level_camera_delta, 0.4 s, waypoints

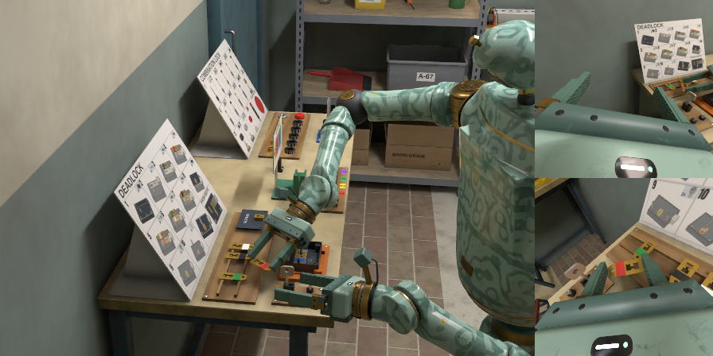R -13 911 1434, -62 50 -60, -69 -1 72, 60. L 45 787 1145, -91 7 41, 41 30 86, 110. Base. Camera 966, 0 44 90, 100 1 0

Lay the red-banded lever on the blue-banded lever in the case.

R542499533500548500490 L500500500 B500500500
